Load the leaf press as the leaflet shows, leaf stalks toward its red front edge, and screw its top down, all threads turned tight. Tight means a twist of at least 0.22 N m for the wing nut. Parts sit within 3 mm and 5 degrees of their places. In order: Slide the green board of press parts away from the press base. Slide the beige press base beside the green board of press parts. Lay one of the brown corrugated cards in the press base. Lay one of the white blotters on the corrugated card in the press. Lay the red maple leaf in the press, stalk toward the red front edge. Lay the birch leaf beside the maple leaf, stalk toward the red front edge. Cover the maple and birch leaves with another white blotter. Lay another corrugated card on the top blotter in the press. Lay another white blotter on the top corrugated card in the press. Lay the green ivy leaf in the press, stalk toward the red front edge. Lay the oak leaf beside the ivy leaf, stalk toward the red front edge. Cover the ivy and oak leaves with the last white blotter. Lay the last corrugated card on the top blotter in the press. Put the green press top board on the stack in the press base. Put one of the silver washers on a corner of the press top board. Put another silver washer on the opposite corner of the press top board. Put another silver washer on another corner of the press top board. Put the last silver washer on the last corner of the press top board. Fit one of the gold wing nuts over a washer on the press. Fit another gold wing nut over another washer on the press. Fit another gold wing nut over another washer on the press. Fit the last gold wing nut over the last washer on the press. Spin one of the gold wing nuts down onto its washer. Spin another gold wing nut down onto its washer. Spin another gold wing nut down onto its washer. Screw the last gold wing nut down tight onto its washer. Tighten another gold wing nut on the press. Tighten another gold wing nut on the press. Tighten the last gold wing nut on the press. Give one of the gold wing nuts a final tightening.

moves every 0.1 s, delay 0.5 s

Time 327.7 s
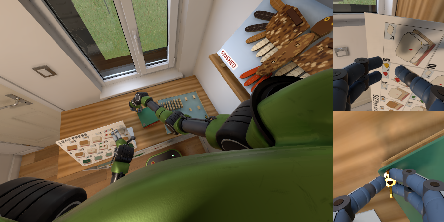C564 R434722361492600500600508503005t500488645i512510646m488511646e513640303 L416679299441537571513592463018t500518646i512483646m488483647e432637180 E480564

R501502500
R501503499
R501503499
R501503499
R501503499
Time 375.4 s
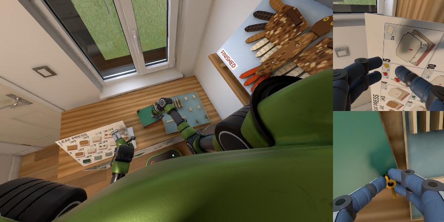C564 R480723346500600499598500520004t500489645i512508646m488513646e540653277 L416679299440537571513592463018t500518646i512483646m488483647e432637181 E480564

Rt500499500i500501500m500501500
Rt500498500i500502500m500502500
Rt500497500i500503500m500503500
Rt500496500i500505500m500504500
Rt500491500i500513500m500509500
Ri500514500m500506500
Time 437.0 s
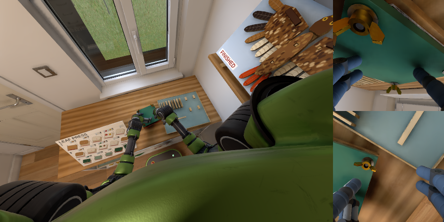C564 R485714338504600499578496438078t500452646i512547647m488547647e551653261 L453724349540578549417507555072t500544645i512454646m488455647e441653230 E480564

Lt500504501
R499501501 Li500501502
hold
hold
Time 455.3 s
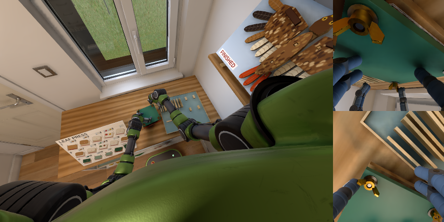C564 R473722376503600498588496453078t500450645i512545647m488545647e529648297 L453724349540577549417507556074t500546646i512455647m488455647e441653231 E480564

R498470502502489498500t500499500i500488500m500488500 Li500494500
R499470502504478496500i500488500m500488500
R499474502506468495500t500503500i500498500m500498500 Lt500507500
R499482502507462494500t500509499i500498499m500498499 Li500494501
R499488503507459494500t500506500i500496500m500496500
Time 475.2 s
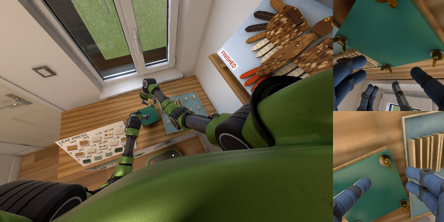C564 R463708371514598484599487507067t500457646i512541647m488541647e519639309 L449707349532574559405521525054t500536646i512465647m488465647e441653225 E480564

R497506478477532510500m500501500 L498496491504463479500t500485495i500511497m500512497
R497511479477532510500 L499498491504463479500t500497500i500502500m500502500
R498516481478532510500 L499499490504463479500t500504502m500498501
R499523485482528509500 L500500490504463480500
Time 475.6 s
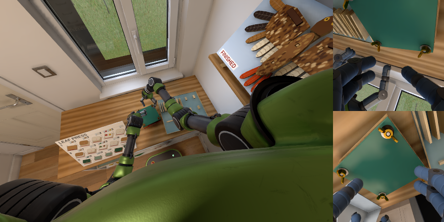C564 R461708364495591460597495476073t500454646i512545647m488544647e523641307 L447701348520568571409539488033t500525645i512475646m488475647e440653225 E480564

R500528489486523507500 L500500490504463480500
R501530493492515504500 L501501490504462480500t500502500
R501529496 L501501490504462480500
R500524499 L501501490504462480500
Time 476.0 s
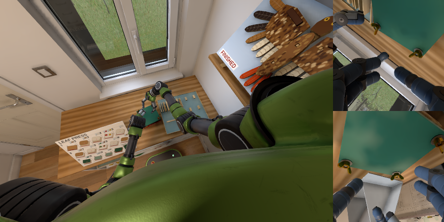C564 R459710357467576444582495444073t500454646i512545647m488545647e529645302 L446700346503561579433560456019t500517643i512481645m488481645e440653225 E480564

R500519499 L501501490504463480500
R500514499 L501501490504463481500
R500511499 L501501490503462481500
R501509498 L501500490503462481500
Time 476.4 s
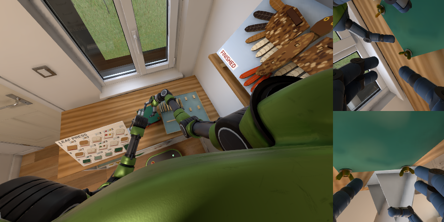C564 R458720354447564444566490426074t500454646i512545647m488545647e531646300 L446700343480559578478575437029t500524646i512478646m488477647e439653226 E480564

Rt500497500 L502501491503462481500
L501501492503462481500
Rt500496500 L501502493502461481500
Ri500498501 L502501493502461482500
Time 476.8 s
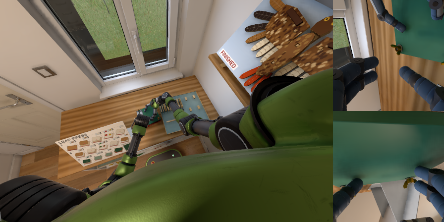C564 R458724354446563445566491425072t500456646i512546646m488545647e530645303 L446701339462563568523578441030t500524645i512478646m488477647e440653229 E480564

Rt500495500 L502502493501461482500
Rt500494500 L503502492501462482500
Ri500497501 L502503493501461482500
Rt500493500 L503504494500461483500
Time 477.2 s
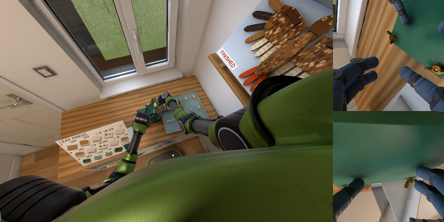C564 R457724355446563445566491425072t500457645i512546646m488545647e529645305 L446701337451569552557571459030t500524645i512478646m488477647e441653232 E480564

L503505495500461483500
Rt500493500i500497501 L503508496499461483500
Rt500492500 L503511497498461484500
L504515499496460485500
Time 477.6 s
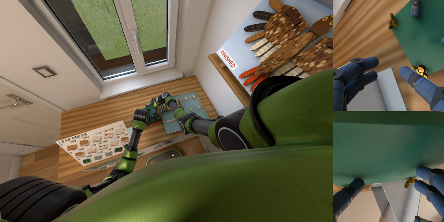C564 R457724355446563445566491425072t500456645i512546646m488545647e529644305 L446702334448580530582557492030t500524645i512478646m488477647e441653235 E480564

Rt500492500 L505519500495460486500
Rt500492500 L506526501494460486500
Rt500491500 L506530502493463487500
Ri500497502 L505524502495473491500
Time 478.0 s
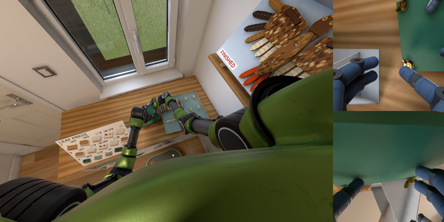C564 R457724355446563444566491425072t500456645i512546646m488545647e529645305 L448705331458591504585538536030t500524645i512478646m488477647e442653238 E480564

hold
Rt500491500
Rt500491500
hold
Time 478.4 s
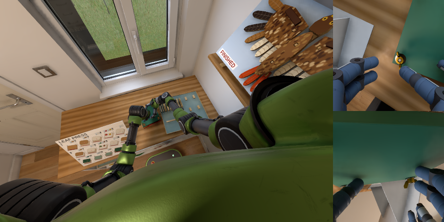C564 R457724355446563444566491425073t500455645i512545646m488545647e529645305 L449711331474595485569530566030t500524645i512478646m488477647e442652243 E480564

hold
Ri500497500
hold
L499501501
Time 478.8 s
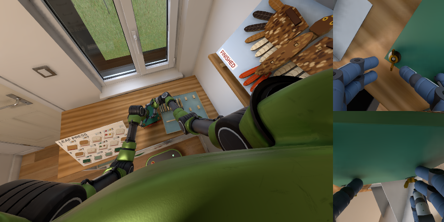C564 R458724355446563444566490425074t500454645i512545647m488545647e529644305 L451716331483596477558529576030t500524645i512478646m488477647e442652245 E480564

hold
Ri500497500
L499500501
hold
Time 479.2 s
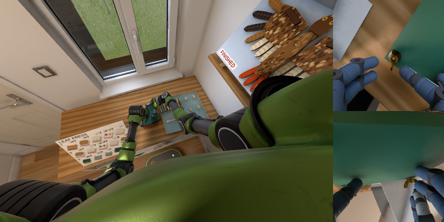C564 R458724355446563444566490425074t500454646i512545647m488545647e529645305 L451716331483596477558529576030t500524645i512478646m488477647e442652245 E480564

hold
hold
R501510498
hold
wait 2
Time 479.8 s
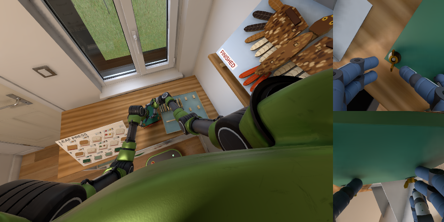C564 R457724355445563445565491425074t500454646i512545646m488545647e529645305 L450716331482596477558529576030t500524645i512478646m488477647e442652245 E480564

R501511497t500492500 L499504501499499500500
L498507501499498500500
L498511501499498500500
L498514501
Ri500496501 L498516501
L499516501
L499512501
hold
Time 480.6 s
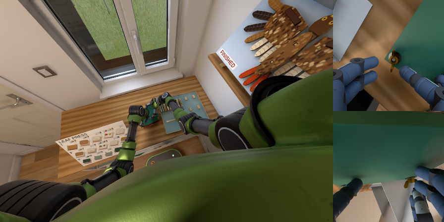C564 R457724355445563445565491425074t500454646i512545646m488545647e529645305 L450718331483596476557529577030t500524645i512478646m488477647e442652246 E480564

hold
hold
Rt500493500 L499503501t500496501i500504501m500505500
hold
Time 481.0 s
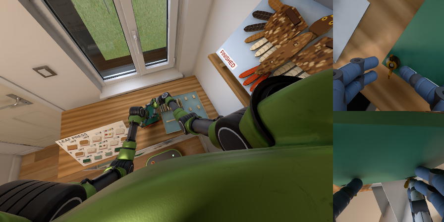C564 R457724355445563445565491425074t500454646i512545646m488545647e529645305 L450722331483596476557529577030t500524645i512478646m488477647e442652246 E480564

Lt500496500i500504500m500506500
Lt500495500i500506500m500506500
Lt500495500i500506500m500506500
Lm500506500
Lt500496501i500506500m500506500
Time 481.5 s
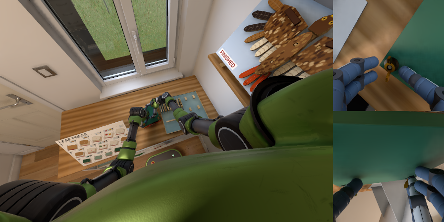C564 R457724355445563445565491425074t500454646i512545646m488545647e529645305 L450723332483596477557529577026t500522645i512479647m488479647e442652247 E480564

Rt500493499 Lt500501500i500506500m500506500
Li500506500m500506500
Li500506500m500506500
Rt500493500 Lt500493498i500504498m500504498
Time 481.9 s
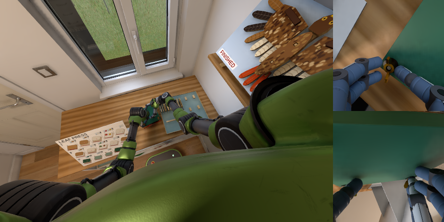C564 R457724355445563445565491425074t500454646i512545646m488545647e529645305 L450723332483596476557529577012t500515645i512486647m488486647e442652247 E480564

Lt500481492i500512494m500512494
Lt500471485i500519489m500519489
L500501501500502500500t500470483i500521488m500521488
L500501500500509500500i500522488m500521488
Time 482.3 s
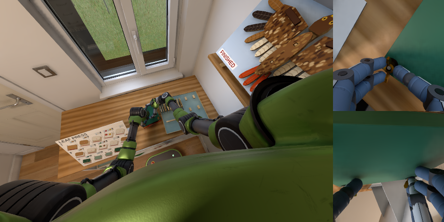C564 R457724355446563444566490425075t500454645i512545646m488545647e529644305 L450723332483596476557529577008t500516645i512490647m488491647e442652247 E480564

Ri500495501 L500501499499516500500t500472484
L500500499499522500500m500521488
Rt500493501 L500500499499524500500
L499501499499525500500
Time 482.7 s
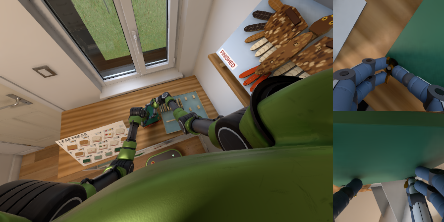C564 R457724355446563444566490425074t500454645i512545646m488545647e529644305 L450724332483596477558529576004t500513644i512492646m488493646e442652247 E480564

L499501498499526500500i500525487m500518490
L499501499499526500500t500473485i500526486
L499500499499525501500
L498501499499521501500i500528484m500516491
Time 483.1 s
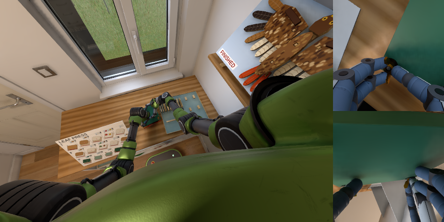C564 R457724355446563444566490425074t500454645i512545647m488545647e529644305 L450724331478596481572529563003t500513644i512490647m488494646e442652246 E480564

L498501500499515501500
Rt500494500 L498501500499511500500
L498501501499510500500t500480490i500530483
L497502501499509500500
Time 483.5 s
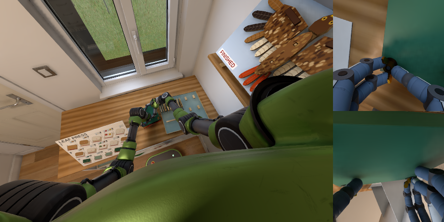C564 R457724355445563445565491425074t500454646i512545647m488545647e529645305 L450724331474596488587529540003t500512644i512489647m488496645e442652246 E480564

L497502501499510501500
L497502500499514501500t500481491i500532481
Rt500494499 L497502500500519501500
L497502500500518501500
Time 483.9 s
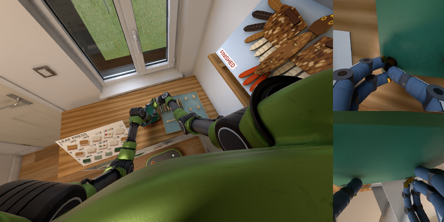C564 R457724355445563445565491425074t500453646i512545647m488545647e529645305 L450723331472596492592529525000t500507641i512487648m488496645e441652246 E480564

L497502501500515501500
R501511498501499499500t500495500 L498502501499511501500
Ri500496500 L498502501499510502500
L498502501499509502500t500482492
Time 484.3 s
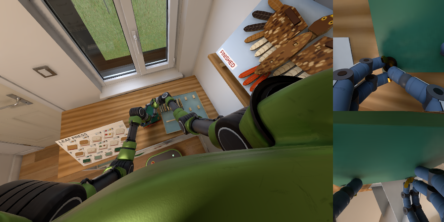C564 R457724355445563445565491425075t500453646i512545647m488545647e529645305 L450723331472596497595528510000t500508641i512488648m488496645e441652246 E480564

L498502501500509501500
L497502501500509501500i500533480
L497502501500509501500
L498502501500509501500
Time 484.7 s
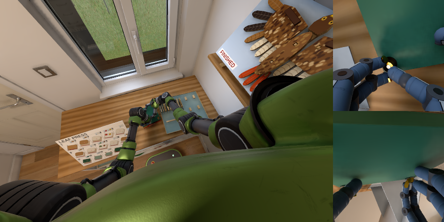C564 R457724356445563444566490425074t500454645i512545647m488545647e529644306 L450723331471596500596529497000t500508641i512488648m488496645e441652246 E480564

L498503501500509501500
L498503501500509501500
Ri500495501 L498502502500509502500
Rt500495501 L498502502500509502500t500483493i500534479
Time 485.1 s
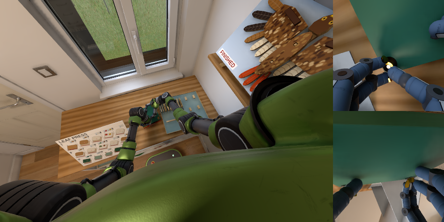C564 R457724356445563445565491425074t500454645i512545646m488545647e529644306 L450723331472596504595528488000t500508642i512488648m488496645e441652246 E480564

L498502502500509502500
L498503502500509501500
L498503502500509501500
L498503502500509501500
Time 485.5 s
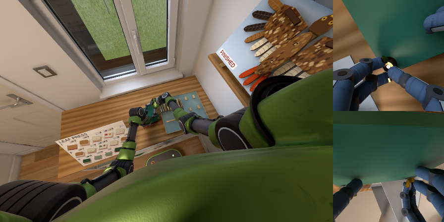C564 R457724356445563445565491425074t500454645i512545646m488545647e529644306 L450723331472596506594528479000t500508642i512488648m488496645e442652246 E480564

Rt500495500 L498503502500510502500i500534477
L498503502500515502500
L497503502500520502500
L497503502500524501500
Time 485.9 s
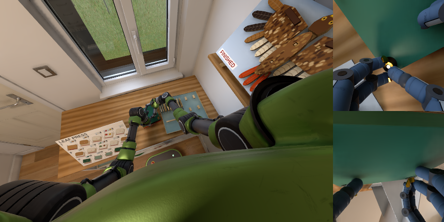C564 R457724356445563445565491425074t500454646i512545647m488545647e529644306 L450723331473596509592528471000t500508642i512488648m488496645e441652247 E480564

L497503502500526501500
L497503502501526501500t500484494i500535477
Ri500494501 L497503502501526501500
L498503502501526501500
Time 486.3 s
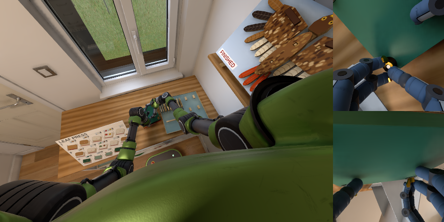C564 R457724356445563445565491425074t500454646i512545647m488545647e529644306 L449723331474596512586529458000t500508642i512488648m488496645e442652247 E480564

L498503502500526502500
L498503502500521502500
Rt500495499 L499503502501516502500i500536476m500515492
Ri500494500 L499503502501511501500
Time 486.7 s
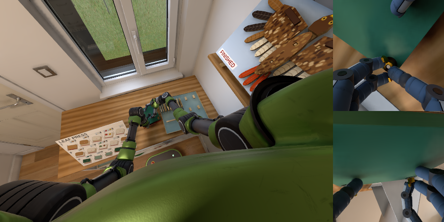C564 R457724356445563445565491425074t500454646i512545647m488545647e529644306 L449723331479596519571528436000t500508642i512488648m488497645e441652247 E480564

L499503502501510501500
Rt500495500 L499503503501510501500
L499503503501510501500
L499503502501509501500t500485494i500536475m500514492
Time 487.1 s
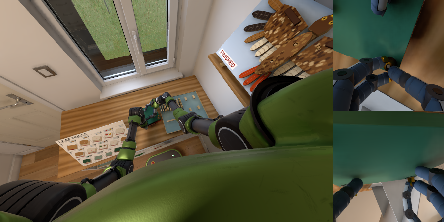C564 R457724356445563445565491425074t500454646i512545647m488545647e529644306 L449723330484596524553528420000t500508642i512488648m488497645e442652247 E480564

L499503502501509501500
L499503502501509501500
Rt500495501 L499503502501510501500
L499503502501510501500
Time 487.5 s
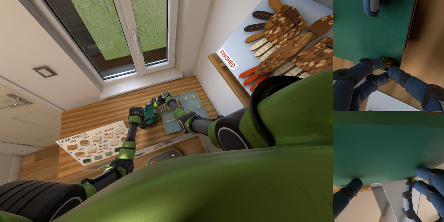C564 R457724356445563444566490425074t500454645i512545646m488545647e529644306 L449723331487596525545529415000t500508642i512488648m488497645e442652247 E480564

L499503502501511501500i500537474
Ri500493501 L499503502501515501500
L499503503501520501500
L499503503501524501500
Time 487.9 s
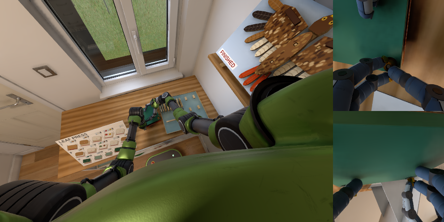C564 R457724356445563444565491425074t500454645i512545646m488545647e529644306 L449723331489596526535529411000t500508642i512488648m488497645e442652247 E480564

L499503503501526500500
L499504503501527500500
L499504503502527500500
L499503503502527501500
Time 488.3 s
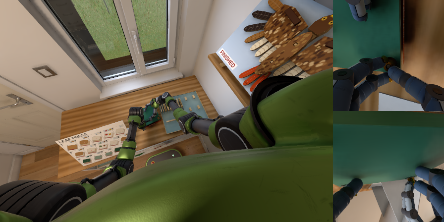C564 R457724356445563445565491425074t500454646i512545647m488545647e529644305 L448723331493596528523528407000t500508642i512488648m488497645e442652247 E480564

L499504503502527501500
Ri500493500 L500504503501527501500
L500504503501526500500
L500501501500497500500t500485495i500535475m500513493
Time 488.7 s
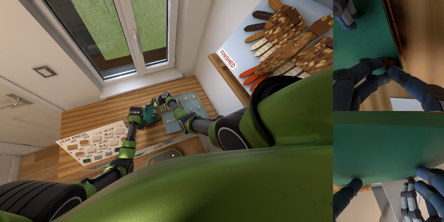C564 R458724356445563445565491425074t500454646i512545647m488545647e529644306 L448723331503596528493529404000t500508642i512488648m488497645e442652248 E480564

Li500536474
hold
hold
Lt500483492i500534476
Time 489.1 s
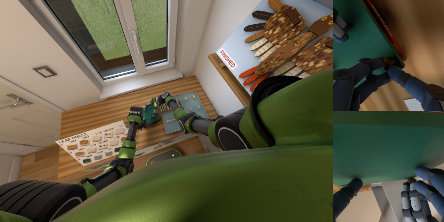C564 R458724356445563445565491425074t500454646i512545647m488545647e529644306 L448723331510596527466528410000t500508643i512488648m488497645e442652248 E480564

Ri500492500
L500503500501505500500
L500503500501510500500
L500503500501514500500
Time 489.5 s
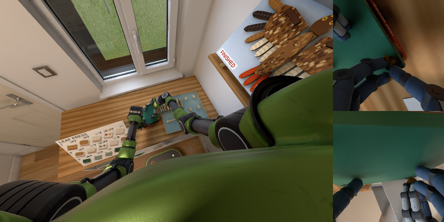C564 R457724355445562445565491425074t500454646i512546647m488545647e529644305 L448722331506596527478528406000t500509644i512490646m488497645e442652248 E480564

L500503500501516500500
L500503500501516500500
L500503500501517500500i500532478m500511493
L500503500501517500500
Ri500491501 L500503500501516500500i500533478m500509494
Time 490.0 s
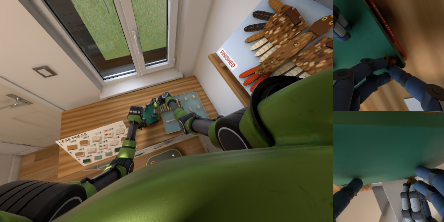C564 R457724355445563445565491425074t500454646i512546646m488545647e529644305 L448722331508596527473528408000t500509644i512490646m488498645e442652248 E480564

L500503500501513500500i500535477m500508496
L500503500501510500500
L500503500501508500500
Ri500491500 L500503500501508500500
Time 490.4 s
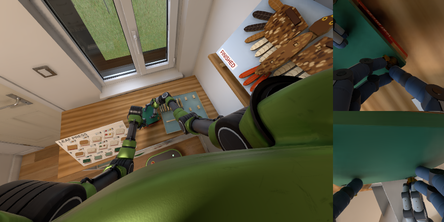C564 R457724355445562445565491425074t500454646i512546646m488545647e529644305 L448722331512596525458528414000t500509644i512488646m488499644e442652248 E480564

L500503500501507500500
L500503500501507500500
L500503500501507500500
L500503500501507500500
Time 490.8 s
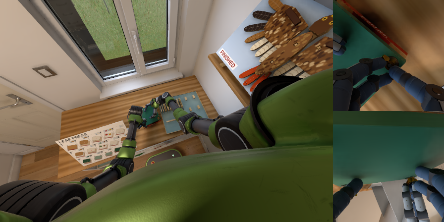C564 R457724355445562444565491425074t500454646i512546647m488545647e529644305 L448722332516596523447528420000t500509644i512488646m488499644e442652248 E480564

Rt500494500 L500503500501507499500
L500503500501507499500
Ri500491500 L500503500501507499500
L500503499501507500500
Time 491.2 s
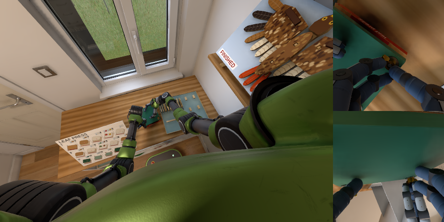C564 R457724355445562444565491425074t500454646i512545647m488545647e529644305 L448722332517596522442528423000t500509644i512488646m488499644e442652248 E480564

L500503499501506500500
L500503500501507500500i500534478m500507496
L500503500501507499500
L500500501500499500500
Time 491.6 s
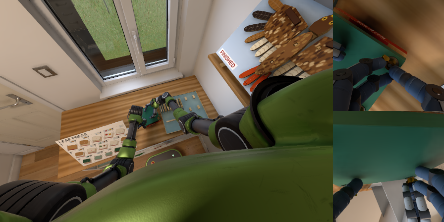C564 R457724355445562444565491425074t500454646i512545647m488545647e529644305 L448722332519596521437528427000t500509644i512488646m488499644e442652249 E480564

Rt500495500
hold
Li500536475
hold
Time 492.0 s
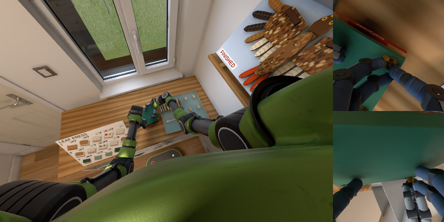C564 R457724355445562444565491425074t500454646i512545647m488545647e529644305 L448722332519596520434527430000t500509644i512488647m488499644e442652248 E480564

Lt500488495i500525487m500504498
L499501500501498500500t500497499i500506498m500501500
L499501500501495500500t500501500i500499500m500499500
Ri500490500 L500501500501493500500t500503500i500498500m500498500
